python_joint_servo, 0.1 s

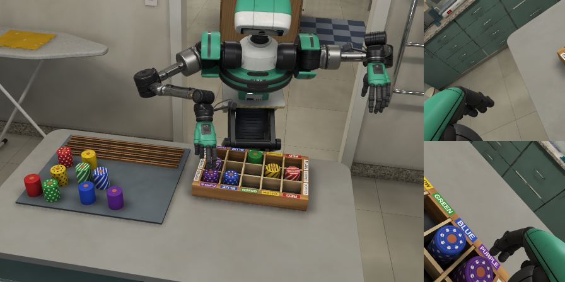R joints 80 57 -63 110 57 -76 44, 573 -200 118, -1 0 -100, 99 10 -1, 70, tips 15 4 125, 24 89 125, 6 89 126, -10 40 66, -21 39 59. L joints 110 90 -64 119 89 -88 29, 443 363 293, 0 0 -100, -100 0 0, 96, tips 15 12 123, 21 -106 124, 4 -106 125, -13 -107 122, -28 -104 102. Torso joints 189. Base. Camera 1873 -212 1057, -83 1 -55, 0 100 2
right.servo_j([1.394, 0.986, -1.096, 1.912, 0.995, -1.319, 0.766])
right.gripper.move(0.070)
right.move_thumb(0.015, 0.004, 0.125)
right.move_index(0.024, 0.089, 0.125)
right.move_middle(0.006, 0.089, 0.126)
right.move_ring(-0.010, 0.040, 0.066)
right.move_little(-0.021, 0.039, 0.059)
left.servo_j([1.916, 1.569, -1.121, 2.082, 1.549, -1.532, 0.514])
left.gripper.move(0.096)
left.move_thumb(0.015, 0.012, 0.123)
left.move_index(0.021, -0.106, 0.124)
left.move_middle(0.004, -0.106, 0.125)
left.move_ring(-0.013, -0.107, 0.122)
left.move_little(-0.028, -0.104, 0.102)
torso.move(0.189)
base.move(0.000, 0.000, 0.000)

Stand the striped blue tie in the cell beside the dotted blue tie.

right.servo_j([1.376, 1.106, -1.075, 1.875, 1.077, -1.238, 0.640])
right.move_little(-0.022, 0.039, 0.059)
left.servo_j([1.916, 1.567, -1.121, 2.081, 1.548, -1.533, 0.514])
